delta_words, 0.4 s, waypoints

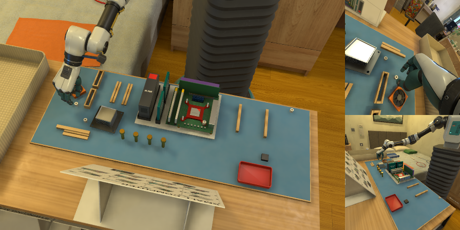R -301 1057 766, 1 100 0, -45 1 -89, 14, tips 15 27 124, 15 66 126, 6 44 74, -10 40 66, -21 39 60. Base. Camera 1113, 4 83 55, 100 -5 0

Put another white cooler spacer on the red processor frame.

R down 30 away 2 cw 1 tipleft 1 close 1t500500500i500500500m500500500r500500499l500500500 B500500500
